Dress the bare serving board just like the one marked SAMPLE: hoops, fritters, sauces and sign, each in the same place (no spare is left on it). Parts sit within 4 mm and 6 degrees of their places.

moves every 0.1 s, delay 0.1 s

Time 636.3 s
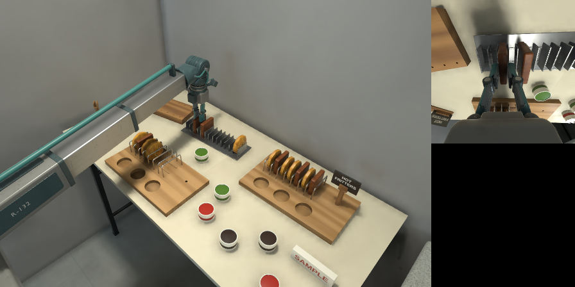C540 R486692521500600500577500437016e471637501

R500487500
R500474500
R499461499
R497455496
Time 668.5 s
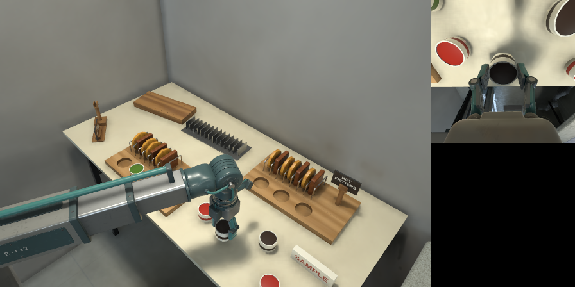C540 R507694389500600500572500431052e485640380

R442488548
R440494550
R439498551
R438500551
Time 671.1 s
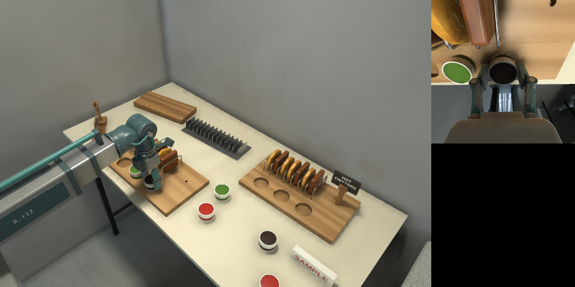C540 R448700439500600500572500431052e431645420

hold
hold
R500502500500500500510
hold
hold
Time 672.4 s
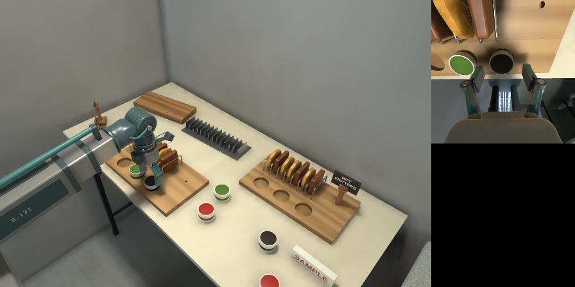C540 R449691438500600500572500431072e431637420

R549487452
R554496447
R556499446
R556501445
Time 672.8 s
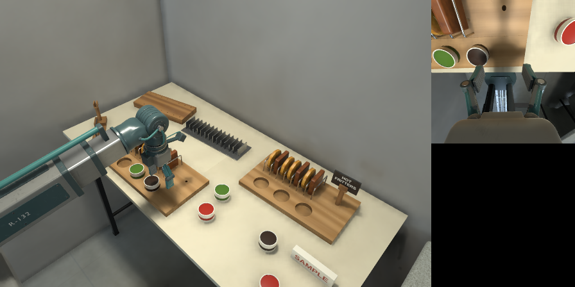C540 R461684425500600501572501431072e442632409

R556501445
R556502444
R556502444
R557502444
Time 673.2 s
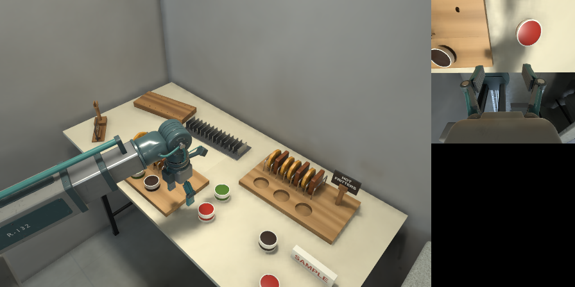C540 R478685408500600501572501431072e457632396

R557502445
R557502445
R556502445
R556502444
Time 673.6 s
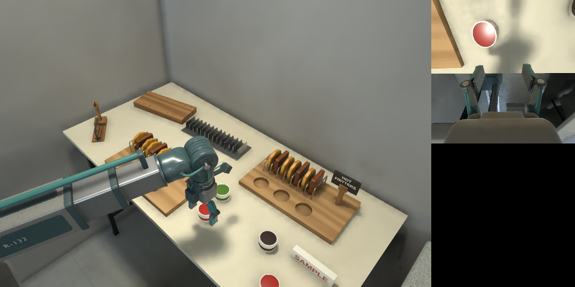C540 R496685392500600501572501431072e472632383

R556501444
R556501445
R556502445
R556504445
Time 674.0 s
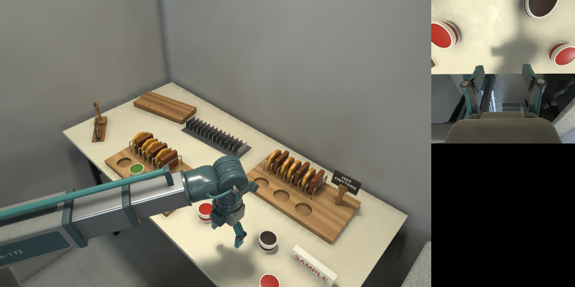C540 R512686375500600501572501431072e488632369

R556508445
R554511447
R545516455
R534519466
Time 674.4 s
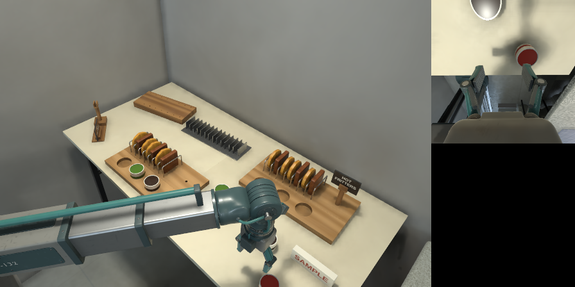C540 R529688358500600501572501431072e505634355

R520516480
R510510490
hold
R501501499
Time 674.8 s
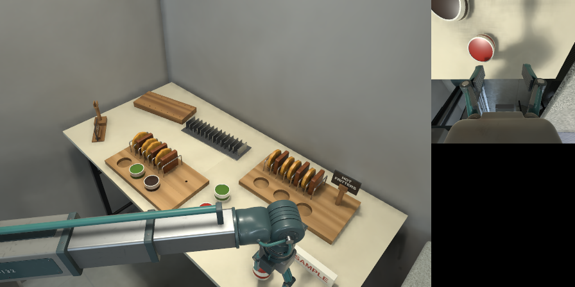C540 R538692349500600501572501431072e513638348

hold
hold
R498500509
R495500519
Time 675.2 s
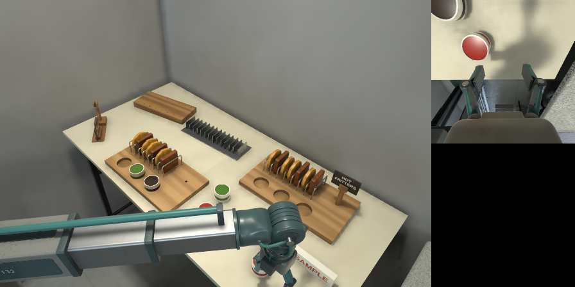C540 R538693349500600500572500431072e513638347

R491500531
R489500538
R489500537
R491500531
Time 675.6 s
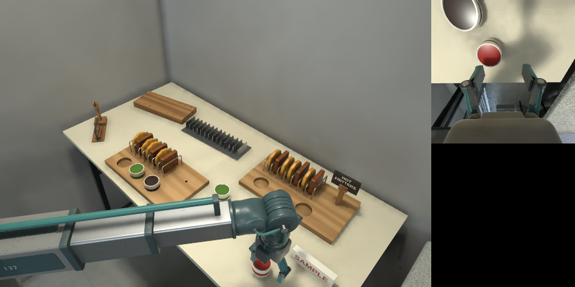C540 R536693358500600500572500431072e511638354

R495500519
R497500510
hold
hold
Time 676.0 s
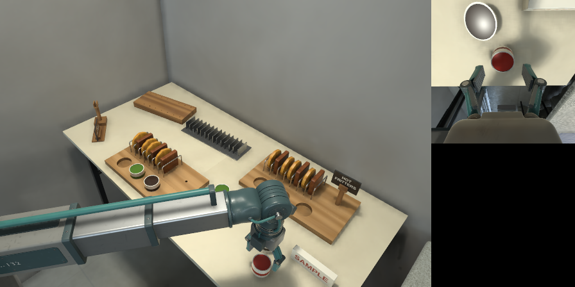C540 R534693364500600500572500431072e509638360

hold
hold
R500510500
R501521500
R501529500
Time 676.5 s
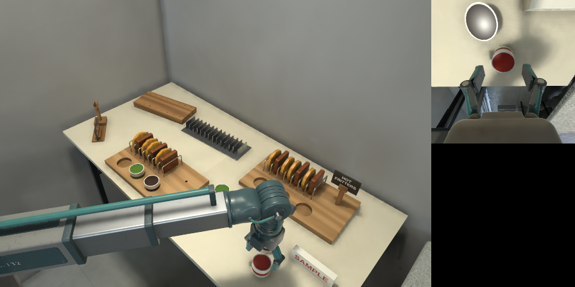C540 R534694364500600500572500431072e509638361

R501529500
R500522500
R500514500
hold
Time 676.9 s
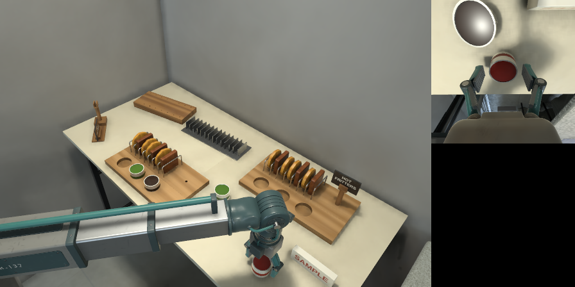C540 R534702364500600500572500431072e509645361

hold
hold
R499500500500500500474
hold
hold
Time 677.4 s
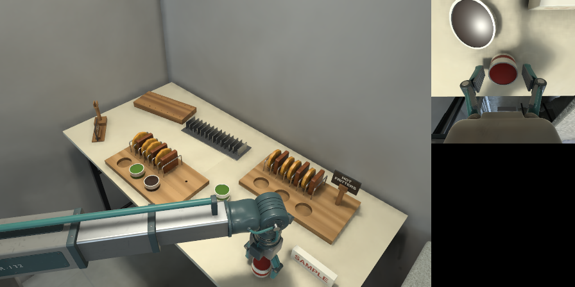C540 R534703364500600500572500431072e509647361

R500500500
hold
hold
R500498500
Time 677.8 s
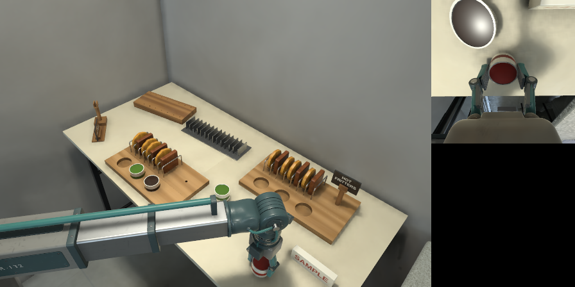C540 R534703364500600500572500431052e509647361

R499489501
R495478505
R482469516
R467467528
R454472540
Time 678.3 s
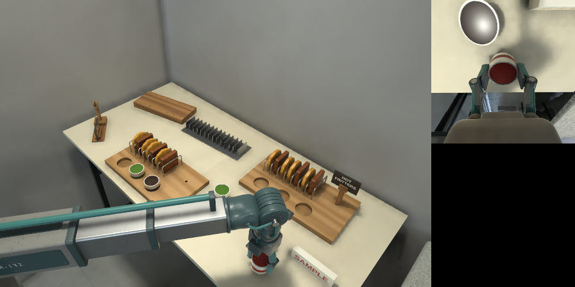C540 R533698365500600500572500431052e508643362

R446479547
R442485550
R440490552
R440494552
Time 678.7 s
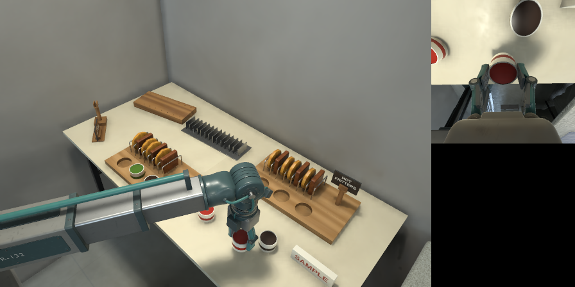C540 R518691379500600500572500431052e494636373

R440496553
R440497552
R439497553
R439497552
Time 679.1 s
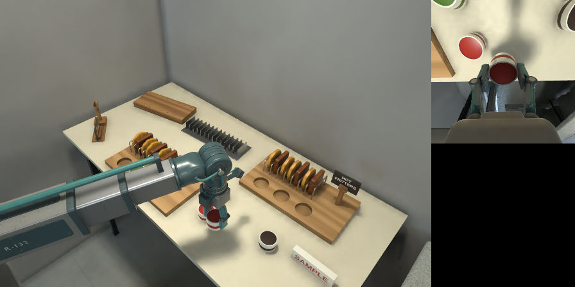C540 R500689395501600500572500431052e476635386

R439497552
R440498552
R440498553
R440498553
